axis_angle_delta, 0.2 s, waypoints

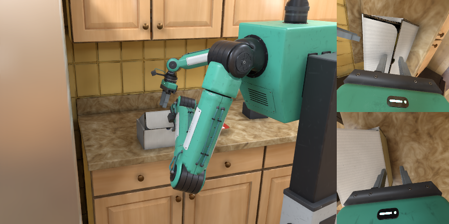R 716 117 154, 1 30 -95, 97 -22 -6, 39. L 524 174 117, 70 -15 -70, -68 14 -72, 34. Base. Camera -718 947 710, 81 -48 -34, -51 -86 1

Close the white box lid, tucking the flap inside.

right position: -7.3 3.9 4.0; rotation: -0.49 0.87 0.09 9.8; gripper: 0.0
left position: 0.1 0.0 0.0; rotation: -0.05 -0.99 0.14 0.6; gripper: 3.4
base: 0.0 0.0 0.0
